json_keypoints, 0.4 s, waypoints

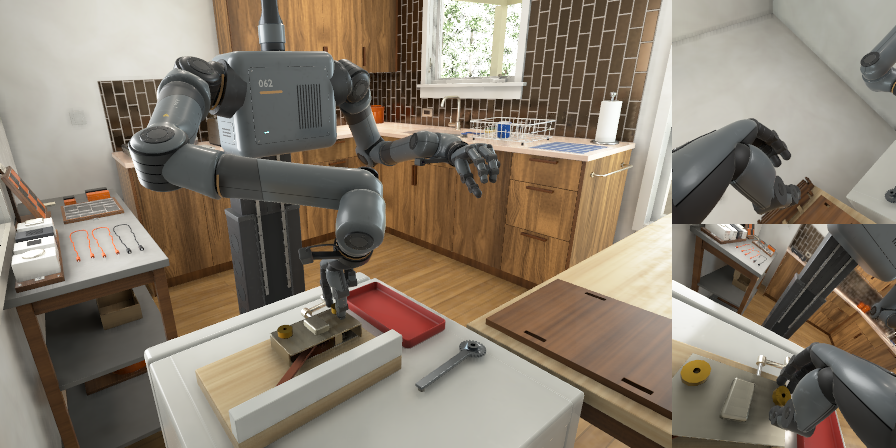R 488 -133 82, 2 0 -100, -95 32 -2, 29, tips 16 24 123, 26 70 125, 6 68 124, -14 43 56. L 509 250 252, 70 -30 -65, -60 25 -76, 36, tips 17 -21 124, 26 -73 125, 6 -73 124, -13 -40 67. Camera 1047 -506 482, -78 53 -33, 57 82 -4
{"right": {"points": [485.5, -133.0, 202.0, 511.2, -140.7, 82.6, 465.2, -125.3, 81.5], "thumb": [16.4, 24.2, 123.4], "index": [25.6, 70.2, 125.0], "middle": [5.6, 68.3, 123.9], "ring": [-13.6, 42.8, 56.3]}, "left": {"points": [425.1, 286.2, 330.0, 492.3, 256.9, 231.1, 525.6, 242.8, 273.6], "thumb": [16.6, -20.7, 123.8], "index": [25.9, -72.8, 124.9], "middle": [5.6, -73.1, 124.3], "ring": [-13.1, -40.3, 66.6]}}

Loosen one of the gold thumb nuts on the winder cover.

{"right": {"points": [485.6, -134.2, 203.9, 497.1, -160.3, 84.0, 478.7, -106.7, 83.9], "thumb": [16.5, 21.5, 123.4], "index": [26.4, 73.7, 125.0], "middle": [5.6, 73.7, 123.9], "ring": [-13.3, 40.2, 65.9]}, "left": {"points": [424.7, 285.2, 330.4, 492.0, 256.0, 231.4, 525.3, 241.9, 274.0], "thumb": [16.8, -21.3, 123.8], "index": [25.9, -72.6, 124.9], "middle": [5.6, -73.7, 124.3], "ring": [-13.2, -40.2, 66.7]}}
